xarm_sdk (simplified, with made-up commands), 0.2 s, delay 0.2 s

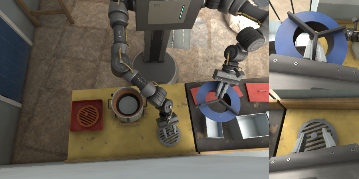R 757 -4 47, 63 22 -74, 32 -95 0, 46. L 599 223 248, 73 -22 -64, -29 -96 0, 10. Base. Camera 860 -179 1065, -35 -2 -94, 3 100 -3
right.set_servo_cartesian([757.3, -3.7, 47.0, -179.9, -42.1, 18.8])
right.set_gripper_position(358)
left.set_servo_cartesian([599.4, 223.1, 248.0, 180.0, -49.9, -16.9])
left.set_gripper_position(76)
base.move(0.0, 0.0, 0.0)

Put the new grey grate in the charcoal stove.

right.set_servo_cartesian([757.7, -4.0, 45.4, -179.9, -42.3, 18.8])
right.set_gripper_position(49)
left.set_servo_cartesian([598.4, 223.0, 250.0, 180.0, -50.4, -16.9])
left.set_gripper_position(3)
base.move(0.1, 0.0, 0.0)
